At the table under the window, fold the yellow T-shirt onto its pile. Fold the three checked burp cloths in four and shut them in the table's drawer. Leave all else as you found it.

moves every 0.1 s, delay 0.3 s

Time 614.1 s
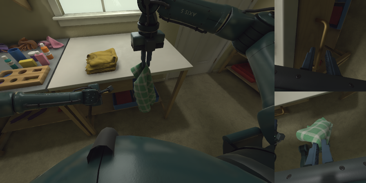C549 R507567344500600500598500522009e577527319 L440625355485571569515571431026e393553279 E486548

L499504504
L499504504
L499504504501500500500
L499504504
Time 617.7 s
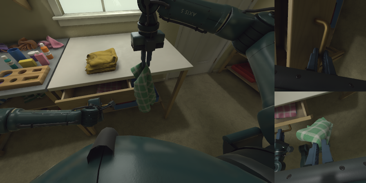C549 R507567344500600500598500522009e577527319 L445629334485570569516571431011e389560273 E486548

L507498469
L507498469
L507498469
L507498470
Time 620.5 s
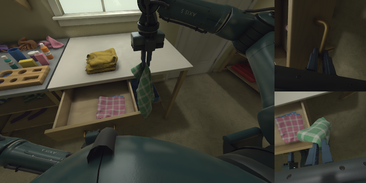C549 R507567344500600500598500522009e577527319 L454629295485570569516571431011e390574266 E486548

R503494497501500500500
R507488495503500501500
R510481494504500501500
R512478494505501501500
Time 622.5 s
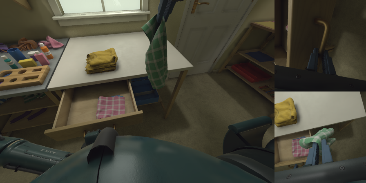C549 R518525349490588546598500521009e590510308 L454629295485570569516571431011e390574266 E486548

hold
hold
hold
hold
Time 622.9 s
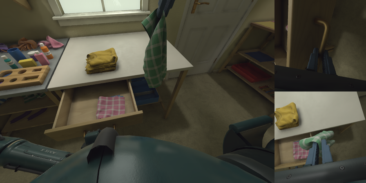C549 R518523350490587549598500521009e590509307 L454629295485570569516571431011e390574266 E486548

hold
hold
hold
hold
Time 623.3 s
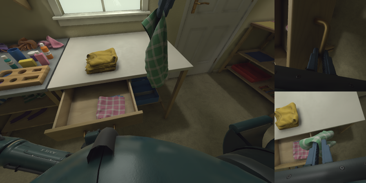C549 R518523350490587549598500521009e590509307 L454629295485570569516571431011e390574266 E486548

hold
hold
hold
hold
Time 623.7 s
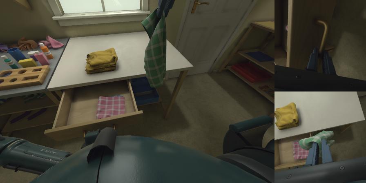C549 R518523350490587549598500521009e590509307 L454629295485570569516571431011e390574266 E486548

hold
hold
hold
hold
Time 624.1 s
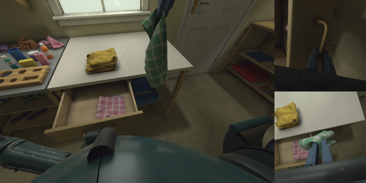C549 R518523350490587549598500521009e590509307 L454629295485570569516571431011e390574266 E486548

hold
hold
L499498498
L498498504
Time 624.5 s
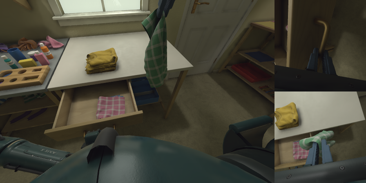C549 R518523350490587549598500521009e590509307 L454629295485570569516571431011e390574266 E486548

L496498512
L494498522
L492498529
L492498530
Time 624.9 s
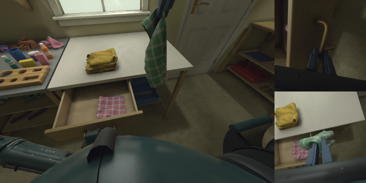C549 R518523350490587549598500521009e590509308 L454629296486571569516570431011e389573267 E486548

L492498530501500502500
L492498530
L492498531
L492498531
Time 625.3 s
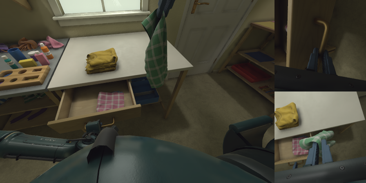C549 R518523350490587549598500521009e590509308 L452629306486572568516570430011e387570267 E486548

L492498530
L492498530
L492498531
L492498531501500501500
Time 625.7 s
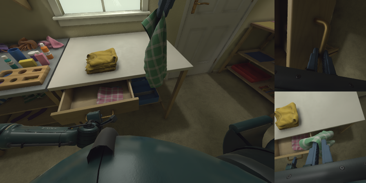C549 R518523350490587549598500521009e590509308 L449629317485572568515570430011e387566268 E486548

L492498530
L492498530
L492498530
L492498530
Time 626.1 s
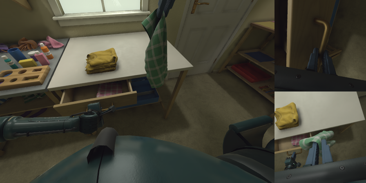C549 R518523350490587549598500521009e590509308 L446629330485572568516570430011e387564271 E486548

L492498530
L492498531
L492498529
L493498526
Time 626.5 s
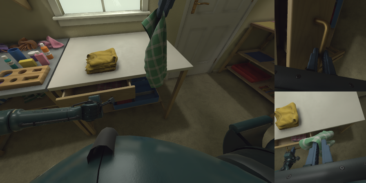C549 R518523350490587549598500521009e590509308 L444629341485572568516570430011e389563272 E486548

L494498522
L495498518
L496498513
hold
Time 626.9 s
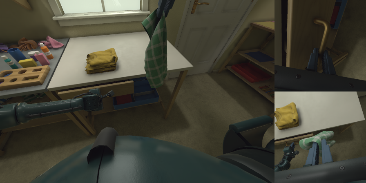C549 R518523350490587549598500521009e590509308 L441629351485572568516570430011e391562275 E486548

hold
hold
L499498503
L498498504
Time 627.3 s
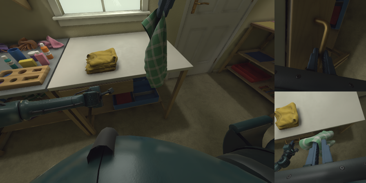C549 R518523350490587549598500521009e590509308 L441629354485572568516570430011e392562276 E486548

L498498505
L498498506
L498498507
L498498507
L498498507
L498498507
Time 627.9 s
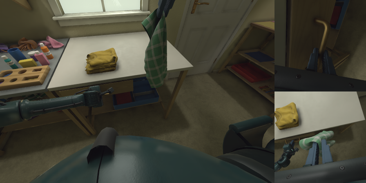C549 R518523350490587549598500521009e590509308 L440629356485572568516570430011e393562276 E486548

L498498507
L498498506
L498498506502500501500
L498498506
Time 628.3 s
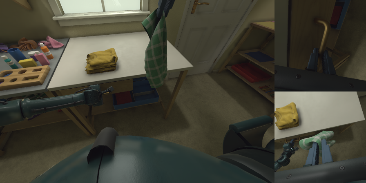C549 R518523350490587549598500521009e590509308 L440629357485572568516570430011e393562277 E486548

L498498507
L498498507501501501500
hold
L498498507
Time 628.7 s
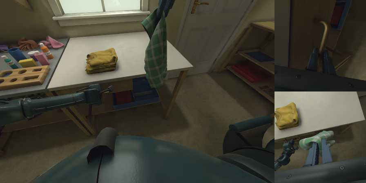C549 R518523350490587549598500521009e590509308 L440629359485571569516570431011e394562277 E486548

hold
L500501500500500500500
L500499500501500501500
hold
L500499501
hold
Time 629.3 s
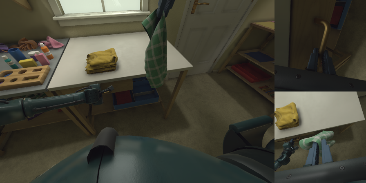C549 R518523350490587549598500521009e590509308 L440629359485571568516570431011e394562277 E486548

hold
hold
hold
hold
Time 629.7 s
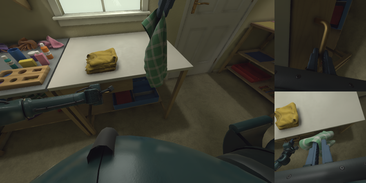C549 R518523350490587549598500521009e590509308 L440629359484571569516571431011e394562277 E486548

hold
L500498501501501501516
hold
hold
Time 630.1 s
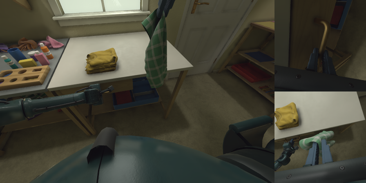C549 R518523350490587549598500521009e590509308 L440629359484571569516571431011e394562277 E486548

hold
hold
hold
hold
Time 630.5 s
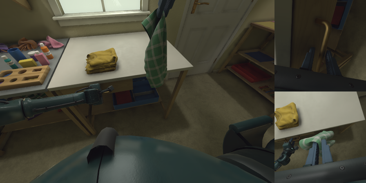C549 R518523350490587549598500521009e590509308 L440628359484570570514571431027e394562277 E486548

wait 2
L502494493
L504486485500500499500
L505477477499499498500
L505473472498497497500
L504471469496495495500
L502470469495493493500
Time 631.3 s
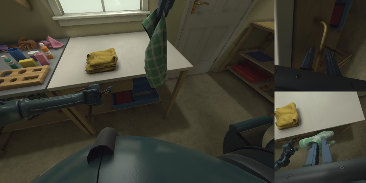C549 R518523350490587549598500521009e590509307 L441626356485570570515571431027e392561276 E486548

L500469470495492493500e486483491
L500468470495492492500
L500467471495492492500
L501467472494493492500
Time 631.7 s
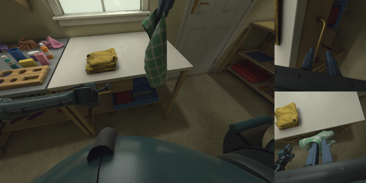C549 R518523350490587549598500521009e590509308 L442614344485574565524567429027e386556272 E486548

L502467473494495492500
L502466474494496492500
L502465475493497492500
L503465476493499491500e492479489
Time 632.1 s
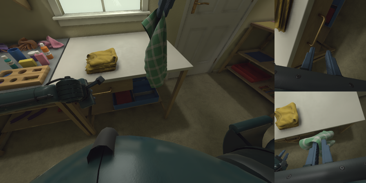C549 R518523350490587549598500521009e590509308 L442600331488580558539558428027e381549268 E486548

L504464478493499491500
L504463479494499491500
L504466481494499491500
L503470484495499493500
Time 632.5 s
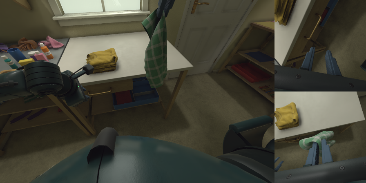C549 R518523350490587549598500521009e590509307 L443585320496586550548546425027e376542263 E486548

L502477488496499495500
L502484492497500496500
L501492496
hold
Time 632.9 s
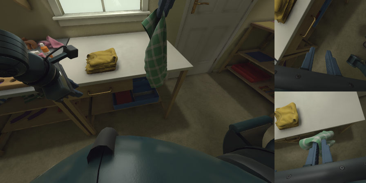C549 R518523350490587549598500521009e590509308 L444571312506590543554533422027e374536259 E486548

hold
hold
B502499500
B507496500
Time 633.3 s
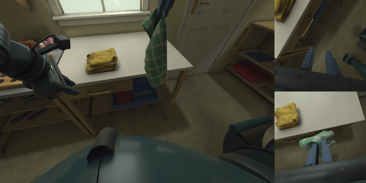C549 R518523350490587549598500521009e590509308 L445566310509591540555529422027e373534258 E486548

B514492500
B522488500
B530484500
B537479500
B543476500
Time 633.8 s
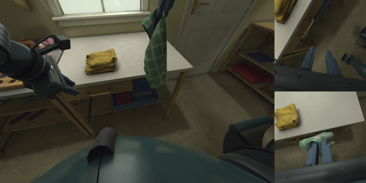C549 R518523350490586549598500521009e590509308 L445566310509591540555530422027e373534258 E486548

B548473501
B553471501
B556468500
B559467500
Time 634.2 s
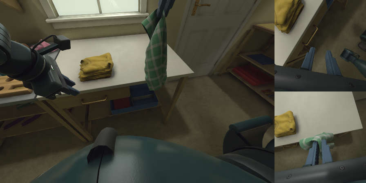C549 R518523350490587549598500521009e590509308 L445567310509591540555530422027e373534258 E486548

B562466500
B563465500
B563465500
B562466501
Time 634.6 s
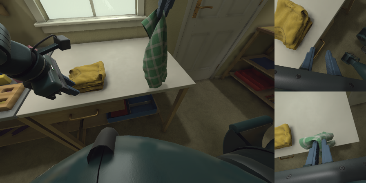C549 R518523350490587549598500521009e590509308 L445567310509591540555530422027e373534258 E486548

B560467501
B557468500
B553470500
B548473500
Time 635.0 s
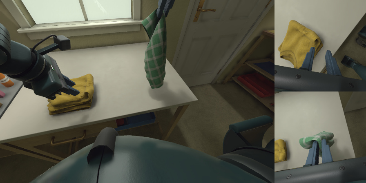C549 R518523350490587549598500521009e591509311 L445567310509591540555529422027e374534261 E486548

B543476500
B537479500
B531483500
B523487500
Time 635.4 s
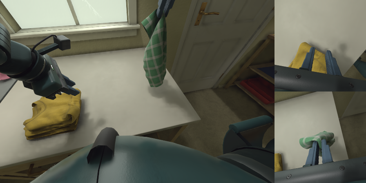C549 R518523350490587549598500521009e590509307 L445567310509591540555529422027e373534258 E486548

B515492500
B508496500
hold
hold
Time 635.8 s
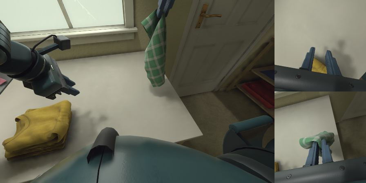C549 R518523350490587549598500521009e590509307 L445567310509591540555529422027e373534258 E486548

hold
hold
hold
hold
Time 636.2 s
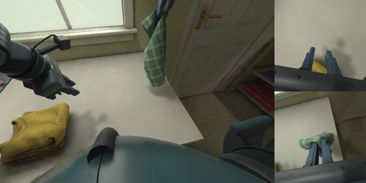C549 R518523350490587549598500521009e590509308 L445567310509591540555529422027e373534258 E486548

hold
hold
hold
hold
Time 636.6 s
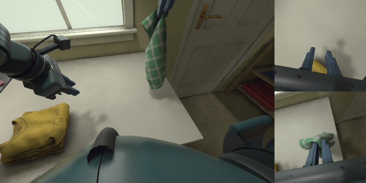C549 R518523350490587549598500521009e590509308 L445567310509591540555529422027e373534258 E486548

hold
hold
hold
hold
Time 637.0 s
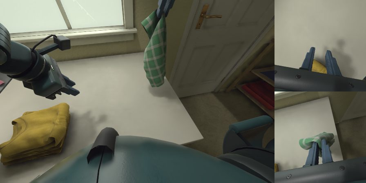C549 R518523350490587549598500521009e590509307 L445567310509591540555529422027e373534258 E486548

hold
hold
hold
hold
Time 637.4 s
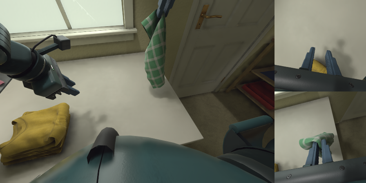C549 R518523350490587549598500521009e590509308 L445567310509591540555529422027e373534258 E486548

hold
hold
hold
hold
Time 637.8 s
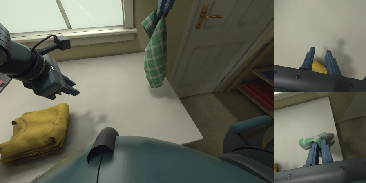C549 R518523350490587549598500521009e590509308 L445567310509591540555529422027e373534258 E486548

R494500505
R487500511
R479500517501500500500
R474500520
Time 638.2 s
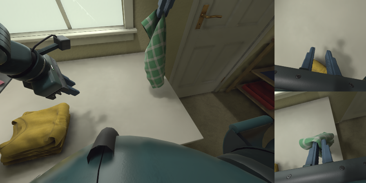C549 R518523350490587549598500521009e590509308 L445567310509591540555529422027e373534258 E486548

R472500521502500501500
R472500521
R472500521502500501500
R471501521
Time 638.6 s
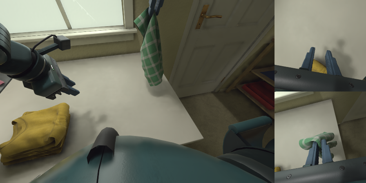C549 R510523356490586549598499521009e582508311 L445567310509591540555530422027e373534258 E486548

R471501521502500500500
R470501521
R467501522502500500500
R465503523502500501500
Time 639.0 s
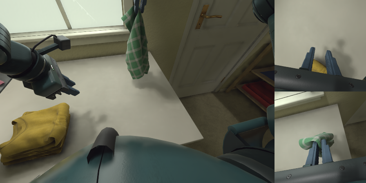C549 R498523365489585551598500521009e570507315 L445567310509591540555530422027e373534258 E486548

R466504523502500501500
R468505520502500501500
R474506514
R481510507501500500500
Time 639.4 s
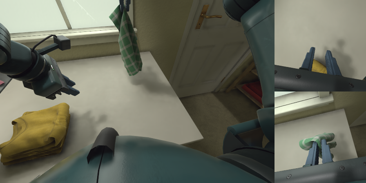C549 R484524375489584552598500521009e554506317 L445567310509591540555530422027e373534258 E486548

R490517498499500499500
R497525491496500499500
R501533485494500499500
R503537482493500499500
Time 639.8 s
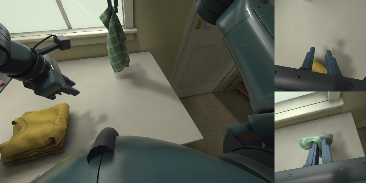C549 R473527381488584554598500521009e541508317 L445567310509591540555530422027e373534258 E486548

R503535480494500499500
R503531480494500499500
R503529479495500499500
R504528477495500499500
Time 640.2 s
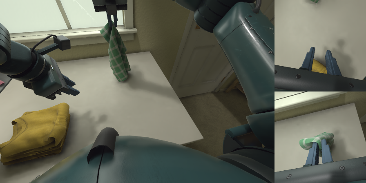C549 R473540376490587548598500521009e544513319 L445567310509591540555529422027e373534258 E486548

R505527476495500499500
R505526475494500499500
R506526474494500498500
R506525473495500498500
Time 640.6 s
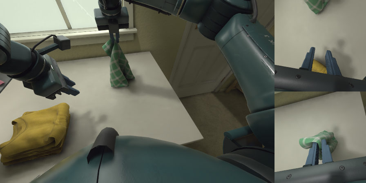C549 R474553367491591541598500521009e550518321 L445567310509591540555529422027e373534258 E486548

R506524473495500499500
R506523473495500499500e509506501
R506523473494500499500
R506522472493500499500
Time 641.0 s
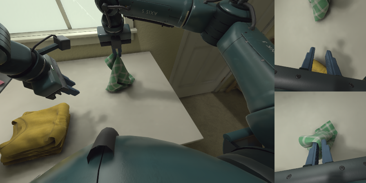C549 R476564356493594534598500521009e554523322 L445567310509591540555529422027e373534258 E486548

R506522471493500498500
R507521471494500498500
R507521471494500498500
R507520470493500499500
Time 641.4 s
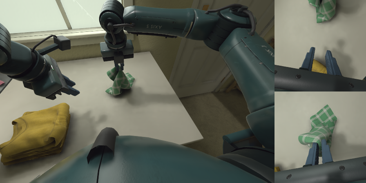C549 R479573344494596526598500521009e557526323 L445567310509591540555529422027e373534258 E486548

R506520470493500499500
R506519470494500499500
R507518469494500498500
R507517468494500498500
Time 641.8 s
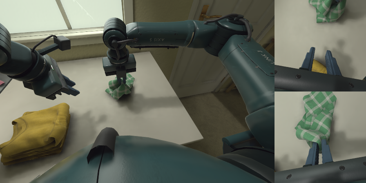C549 R481582332496598518598500521009e559531323 L445567310509591540555529422027e373534258 E486548

R507516468494500499500
R507515469494500499500
R507513471495500499500
R506511474496500499500
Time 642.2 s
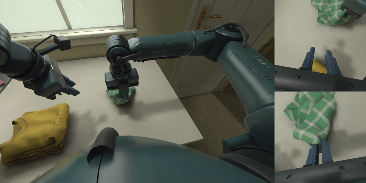C549 R484590319498600509598500521009e560535323 L445567310509591540555529422027e373534258 E486548

R504508480497500499500
R503505487498500499500
R501502493
R501501498499500500500
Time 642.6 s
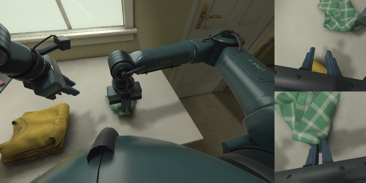C549 R487596306499600502598500521009e561539323 L445567310509591540555529422027e373534258 E486548

R500500500
hold
hold
hold
